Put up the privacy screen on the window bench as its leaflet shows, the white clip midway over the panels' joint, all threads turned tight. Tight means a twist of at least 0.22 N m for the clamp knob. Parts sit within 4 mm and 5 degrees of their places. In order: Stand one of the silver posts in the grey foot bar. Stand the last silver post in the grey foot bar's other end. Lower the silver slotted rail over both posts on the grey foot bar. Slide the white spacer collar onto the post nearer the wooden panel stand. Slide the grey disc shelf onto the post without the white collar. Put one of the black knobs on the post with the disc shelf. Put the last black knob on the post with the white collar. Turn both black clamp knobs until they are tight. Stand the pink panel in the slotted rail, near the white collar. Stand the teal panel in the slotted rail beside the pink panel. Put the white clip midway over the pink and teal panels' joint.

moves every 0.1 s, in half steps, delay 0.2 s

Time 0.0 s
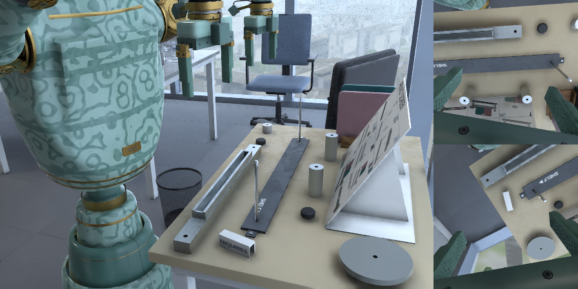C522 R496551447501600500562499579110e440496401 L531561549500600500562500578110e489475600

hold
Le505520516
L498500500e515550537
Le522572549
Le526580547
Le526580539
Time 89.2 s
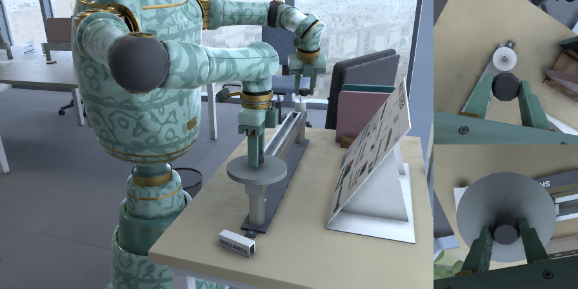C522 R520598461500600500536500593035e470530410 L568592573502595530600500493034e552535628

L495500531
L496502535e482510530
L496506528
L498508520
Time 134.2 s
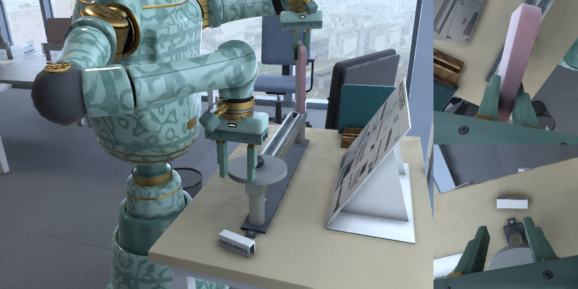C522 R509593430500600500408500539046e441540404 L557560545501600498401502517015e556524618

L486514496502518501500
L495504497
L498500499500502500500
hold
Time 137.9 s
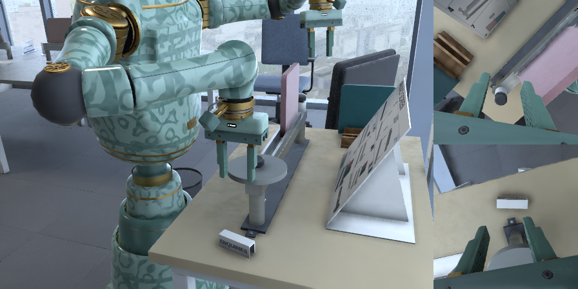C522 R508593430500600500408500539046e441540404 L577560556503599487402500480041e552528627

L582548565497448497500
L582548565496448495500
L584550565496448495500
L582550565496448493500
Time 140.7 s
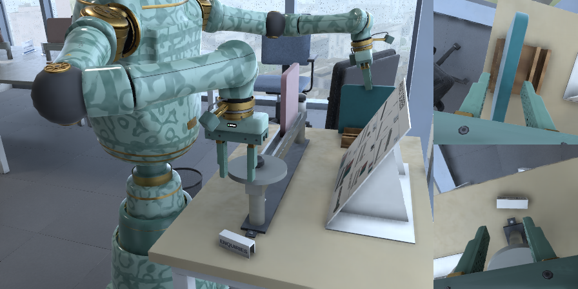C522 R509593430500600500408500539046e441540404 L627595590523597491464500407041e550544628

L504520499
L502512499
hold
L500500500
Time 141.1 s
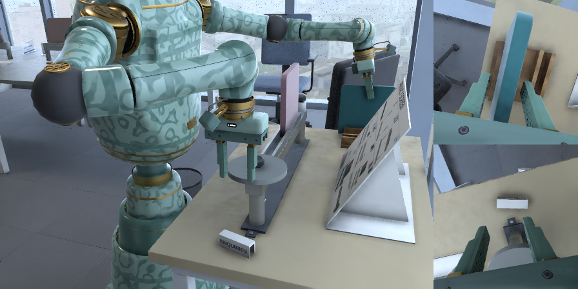C522 R509593430500600500408500539046e441540404 L629602589523597491464500407041e551547625

hold
L500498500500502500460
L498498501500502500460
L498498501500500500467
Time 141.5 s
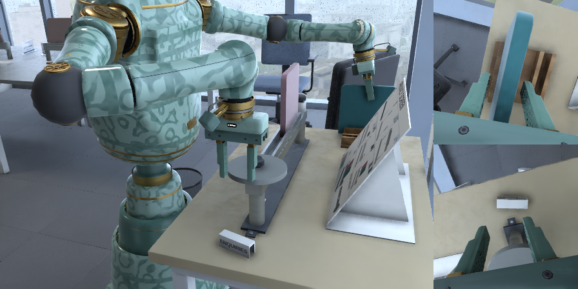C522 R509593430500600500408500539046e441540404 L629603589523597491464500407041e551547624

hold
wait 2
L500488500
L500474500
L500450500
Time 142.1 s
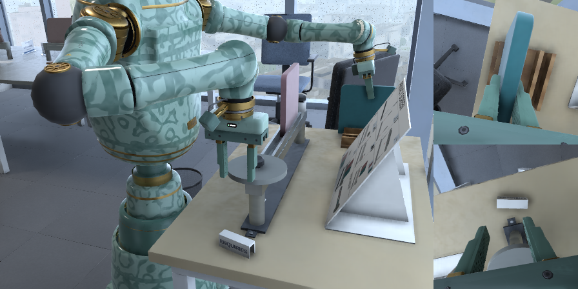C522 R509593430500600500408500539046e441540404 L629603589523597491463500407015e551547625

L495432497500502500500
L486420489500510500500
L473418479500518500500
L454420464501526502500e494466523
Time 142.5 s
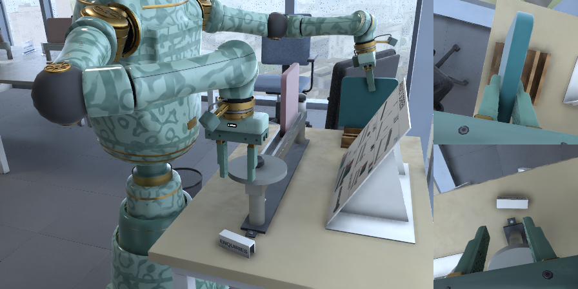C522 R509593430500600500408500539046e441540404 L629594589523597491463500407015e551544626

L438424452503530503500
L426432443503532503500
L421438438502534501500
L419446432502534501500
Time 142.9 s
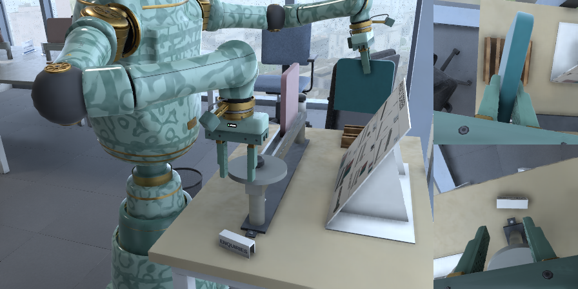C522 R509593430500600500408500539046e441540404 L620578582521597489448501415015e550537630

L420452428502534501500
L422460421501534502500
L423466417500536500500
L424472412499538498500
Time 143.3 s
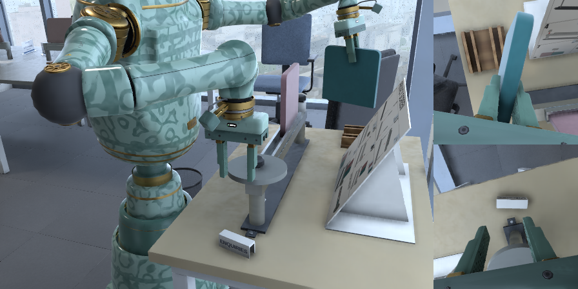C522 R508592430500600500408500539046e441540404 L604566569518598487429503429015e550533630

L426476407498540499500
L431484404498540499500
L435488401497538497500
L438490399495538497500
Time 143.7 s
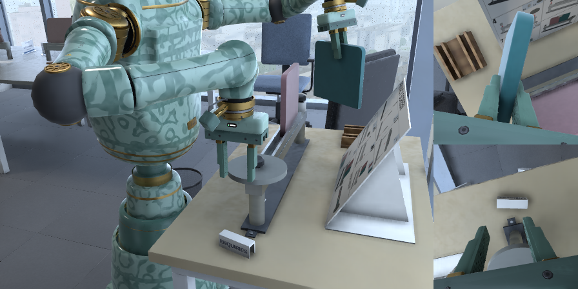C522 R508593430500600500408500539046e441540404 L588560551515597482413504451015e554531624

L440492399495538497500
L440494399495538497500
L440496399495536497500
L437496400493536498500
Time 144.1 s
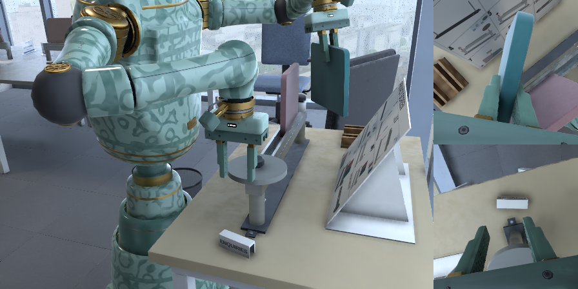C522 R508593430500600500408500539046e441540404 L575558530511597477403505476015e558531610

L433498403493538498500
L425500412495538497500
L418504420496538499500
L408510436499536502500
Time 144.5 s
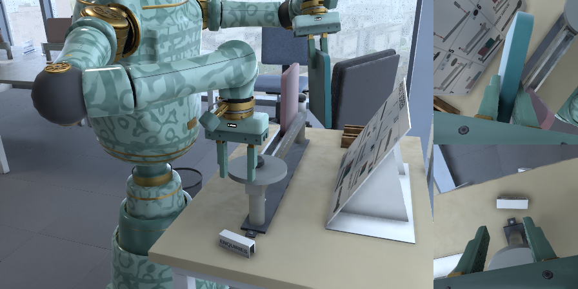C522 R509593430500600500408500539046e441540404 L562558509506595471400507503015e560533593

L403514456501534504500
L413520480508526506500
L430524498511516507500
L458518506510508505500
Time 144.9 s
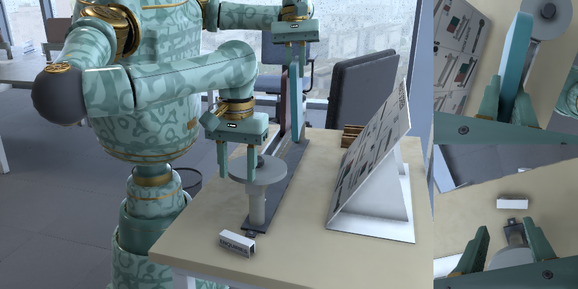C522 R509593430500600500408500539046e441540404 L543560496497595470405506529015e558535578

L480512510
L493504506502500501500
hold
hold
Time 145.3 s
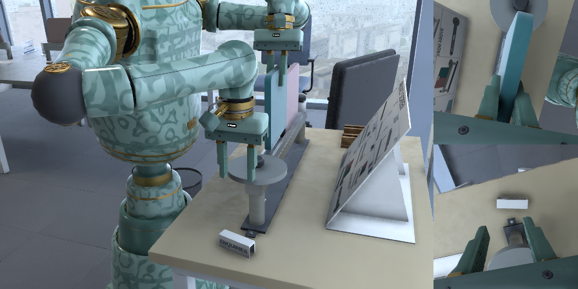C522 R509593430500600500408500539046e441540404 L533564496492597476407501537015e557535575

hold
L499500504
L498506507500502500500
L498516507
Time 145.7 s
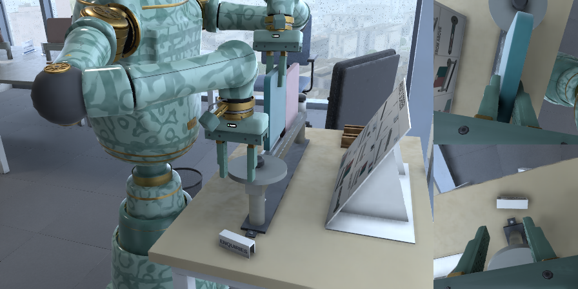C522 R508593430500600500408500539046e441540404 L533565496491597477407500537015e557535575

L497522505502502499500
L497526503
L498526501
L500524500
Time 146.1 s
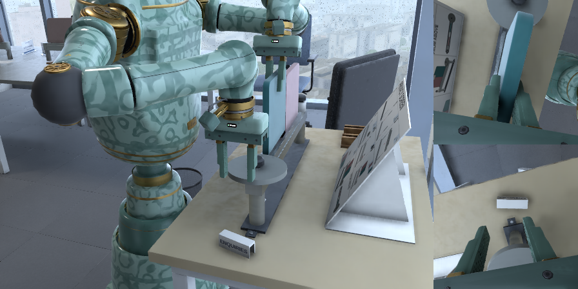C522 R509593430500600500408500539046e441540404 L533569497491597478407500538015e557538576

L501520502
L499512502
L499506502
hold
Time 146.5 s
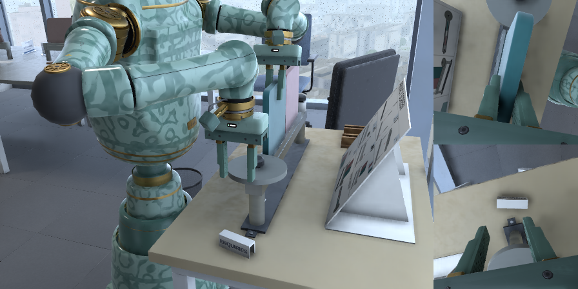C522 R509593430500600500408500539046e441540404 L533574497491597478407500538015e557542576

hold
hold
R499504498498510501500 L500500500500500500526
R501512496497520503500 L500498500
R504522493497534509500 L501488502
